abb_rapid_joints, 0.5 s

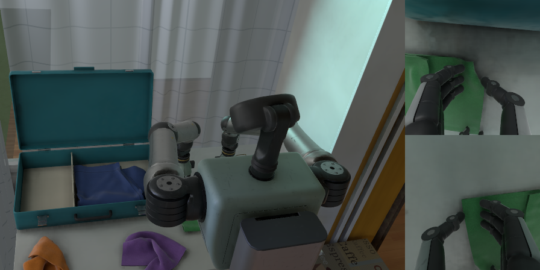R joints 84 9 -126 48 -62 23 -46, 631 -180 26, -10 -1 -100, -100 0 10, 28, tips 0 -24 145, 23 22 147, 0 22 146, -23 22 146. L joints 84 -6 -128 45 -60 26 -32, 609 30 31, -9 -2 -100, 100 1 -9, 31, tips 0 25 144, 23 -23 147, 0 -23 146, -23 -23 146. Torso joints 787. Base. Camera -677 455 1320, 75 -29 -59, -26 -96 13
T_ROB_R: MoveAbsJ [84.1,9.5,-126.3,47.6,-61.6,22.7,-45.8], vmax, fine, tool0;
T_ROB_R: g_MoveTo 28.1;
T_ROB_R: Set_thumb [0.0,-23.7,144.8];
T_ROB_R: Set_index [23.0,22.1,146.7];
T_ROB_R: Set_middle [0.0,22.1,146.4];
T_ROB_R: Set_ring [-23.0,22.1,146.5];
T_ROB_L: MoveAbsJ [84.1,-5.7,-127.9,44.7,-59.9,25.7,-31.9], vmax, fine, tool0;
T_ROB_L: g_MoveTo 30.6;
T_ROB_L: Set_thumb [0.0,25.0,144.5];
T_ROB_L: Set_index [23.0,-23.0,146.6];
T_ROB_L: Set_middle [0.0,-23.3,146.4];
T_ROB_L: Set_ring [-23.0,-23.3,146.4];
Set_torso [786.8];
Set_base [0.0,0.0,0.0];

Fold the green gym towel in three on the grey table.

T_ROB_R: MoveAbsJ [83.9,9.4,-126.3,47.5,-61.4,22.7,-45.8], vmax, fine, tool0;
T_ROB_R: g_MoveTo 28.9;
T_ROB_R: Set_thumb [0.0,-24.2,144.9];
T_ROB_R: Set_index [23.0,22.5,146.8];
T_ROB_R: Set_middle [0.0,22.5,146.5];
T_ROB_R: Set_ring [-23.0,22.2,146.5];
T_ROB_L: MoveAbsJ [83.8,-5.8,-128.1,44.3,-59.8,25.7,-32.0], vmax, fine, tool0;
T_ROB_L: g_MoveTo 31.4;
T_ROB_L: Set_thumb [0.0,25.5,144.6];
T_ROB_L: Set_index [23.0,-23.3,146.6];
T_ROB_L: Set_middle [0.0,-23.8,146.4];
T_ROB_L: Set_ring [-23.0,-23.6,146.3];
Set_base [-0.1,0.0,0.0];
